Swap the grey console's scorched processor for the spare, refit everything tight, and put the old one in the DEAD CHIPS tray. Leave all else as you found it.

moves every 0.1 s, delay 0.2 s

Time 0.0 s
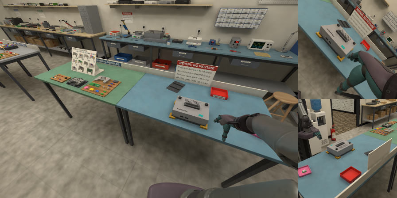C541 R599633337500600500511500599096t515488623i521606624m504606625r487607622l472604602e555533251 E507541

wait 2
Ri501500500r500489501l500498501
Ri502500500m501500500r500458494l502476507
Rm502500500r502436467l506446496
Rm502500500r503448447l507438468
Ri501500500r502475456l504461454
Rl502488462
hold
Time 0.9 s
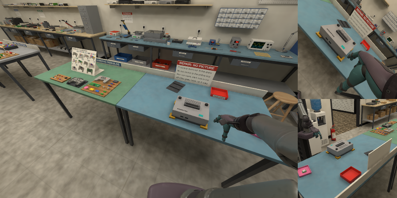C541 R599633337500600500512500599096t515488623i523606624m506606625r490540581l478542588e555533251 E507541

Rr500501495l501501494
Rr500500498l500500498 B504501500
Rr500500498 B515502500
Rr500500498 B531504500
R500501503r500500498 B546507500
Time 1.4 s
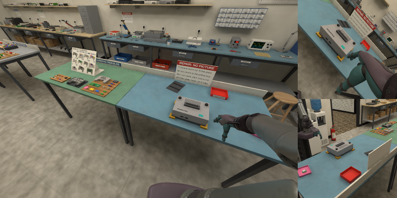C541 R599633337500600500512500599096t515488623i524605624m506606625r490539568l479539560e554533253 E507541

Rr500501499 B556509500
Rr500501499 B561509500
B560508501
B555508501
B546507500
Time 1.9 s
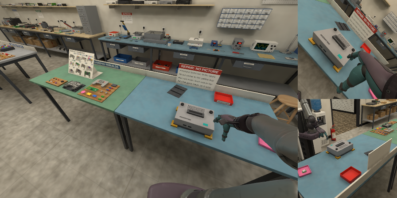C541 R599633337500600500512500599096t515488623i524605624m506606625r490540566l478539560e555533250 E507541

B533505500
B518502500
hold
hold
hold
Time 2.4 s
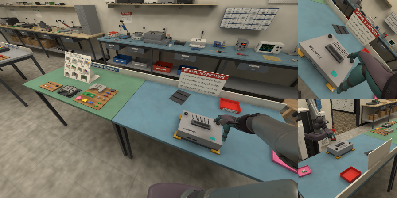C541 R599633336500600500511500599096t515488623i524605624m506606625r490540566l478539560e554533249 E507541

hold
hold
hold
hold
hold
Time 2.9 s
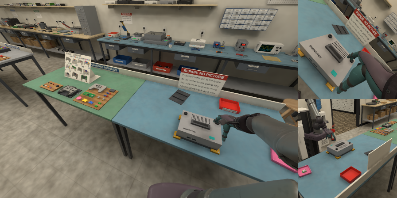C541 R599633337500600500511500599096t515488623i524605624m506606625r490540566l478539560e555533251 E507541

E490499
E464495
E431491
E404487
E395486
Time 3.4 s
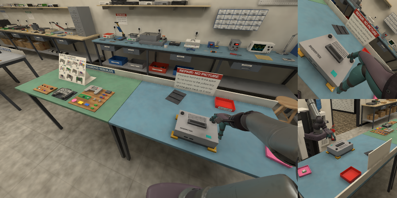C540 R580633351500600500496500600096t515488623i524605624m506606625r490540566l478539560e550533259 E498540

E408488
E439492
hold
hold
hold
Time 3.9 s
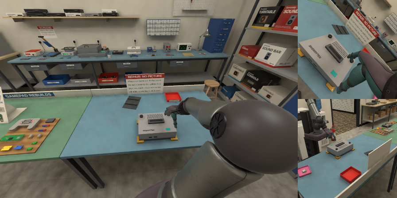C537 R531635371500600500460500592096t515488623i524605624m506606625r490540566l478539560e536534274 E477537

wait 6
Re495504498
Re491507496
Re488511495
R500498499e486512494
Re485514494
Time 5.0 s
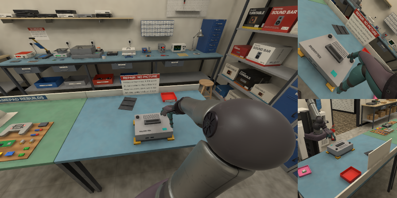C537 R529633371500600500459500591096t515488623i524605624m506606625r490540566l478539560e533535274 E476537

Re483516493
Re481519493
Re480521493
Re479524494
Re478526494
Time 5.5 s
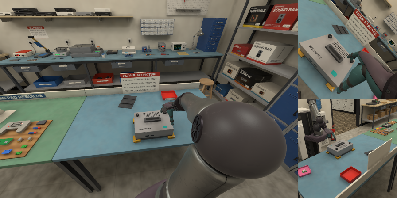C537 R529626371500600500459500591096t515488623i524605624m506606625r490540566l478539560e527533271 E476537

Re478528494
Re479529494
Re481530495
Re482530496
Re485530496
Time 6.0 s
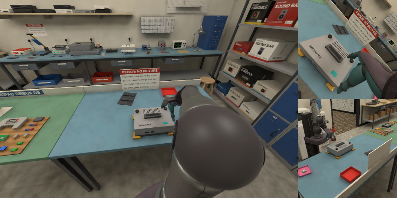C537 R529615371500600500459500591096t515488623i524605624m506606625r490540566l478539560e518533269 E476537

Re486530497
Re488530497
Re489530498
Re491530498
Re492530499
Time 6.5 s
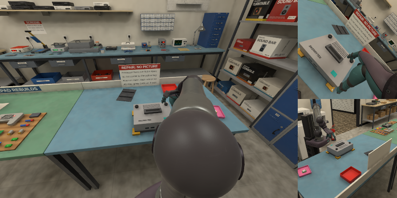C537 R529604371500600500459500591096t515488623i524605624m506606625r490540566l478539560e513534267 E476537

Re493530499
Re495530499
Re496530500
Re497530500
Re498530500
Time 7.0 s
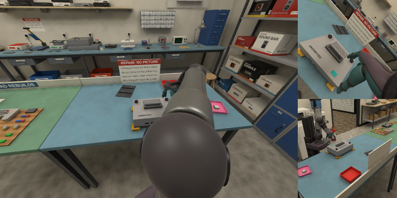C537 R529594371500600500459500591096t515488623i524605624m506606625r490540566l478539560e510536267 E476537

Re499530501
Re500528501
R501501500e501524501
Re502520501
Re502516501
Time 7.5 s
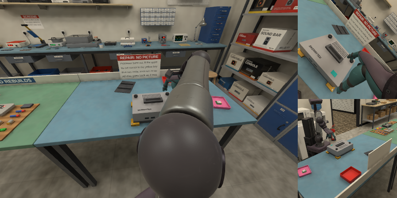C537 R529582371500600500459500591096t515488623i524605624m506606625r490540566l478539560e509535267 E476537

Re502513500
hold
Re502508500
hold
R500501499
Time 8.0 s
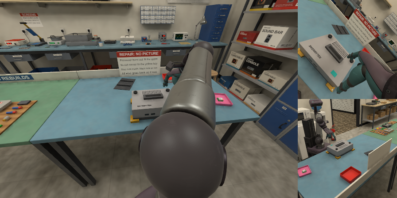C537 R529576372500600500459500591096t515488623i524605624m506606625r490540566l478539560e510534267 E476537

hold
hold
R501504509500516500500e501501496
R502508519500533500500t500505501i500493501m500494500e504501494
R502512527500546500500t500512501i500485501m500488500e510500495
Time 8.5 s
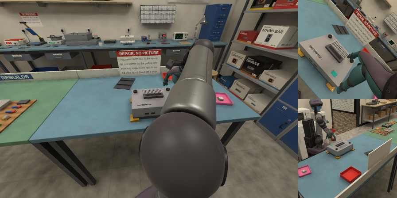C537 R529576372500600500461500592096t515488623i524605624m506606625r490540566l478539560e510534267 E476537

R503513530500551500500t500512501i500486501m500488500
R503512530501549500500t500513500i500489500m500488500
R502510528501546499500t500512500i500489500m500488500
R502508526502544499500t500513500i500489500m500488500e556499525
R503508527502544499500t500513500i500489500m500488500e567503539
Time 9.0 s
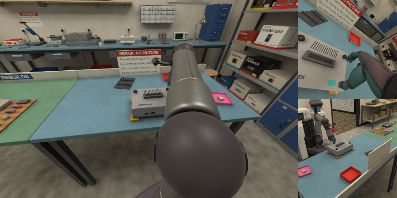C537 R529581382499600498522502597068t515505624i524587626m506589625r490540566l478539560e517534268 E476537

R503508529503546499500t500511500i500490500m500488500e563509555
R503511532502550499500t500509500i500495500m500495500
R503513533502553499500t500502500i500496500m500495500
R503514533501555499500t500502500m500497500
R503514532500554498500t500507499i500494499m500495499l501500499
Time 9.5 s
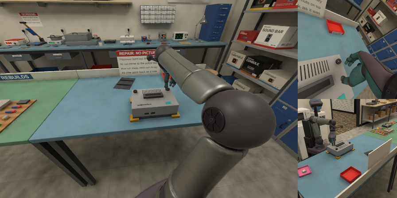C537 R530584393499600499575501566039t515520624i524574626m506575625r490540566l478539560e539537289 E476537

R501511523500541498500t500502500i500499500m500499500l501500500
Ri500501500
hold
hold
hold
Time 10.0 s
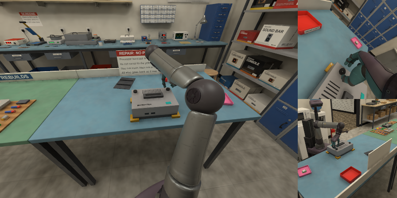C537 R531588402500600500598500522035t515522624i524572626m506572625r490540566l479539560e538545311 E476537

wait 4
R501499499
R501498498
hold
hold
hold
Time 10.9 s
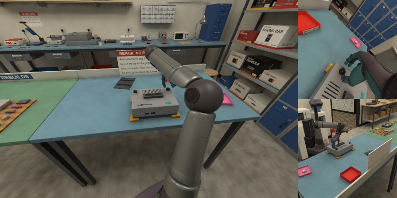C537 R531588402500600500598500521036t515522624i524573626m506573625r490540566l479539560e538545311 E476537

hold
R499508499e504502502
R498514499500500501500
R498514499
hold
R500503499
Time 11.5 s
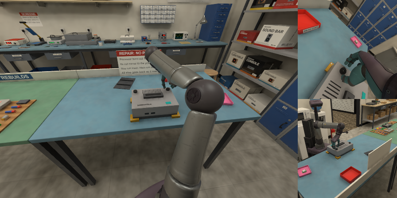C537 R530591401500600500598500521036t515522624i524573626m506573625r490540566l479539560e539545311 E476537

hold
hold
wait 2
R500502499
R500504499
R500506499
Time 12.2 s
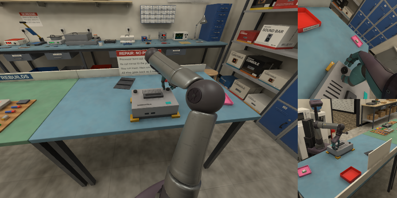C537 R530592401500600500598500521036t515522624i524573626m506573625r490540566l479539560e539545311 E476537

R500507499
R500507499
R500507499
R500499499
hold
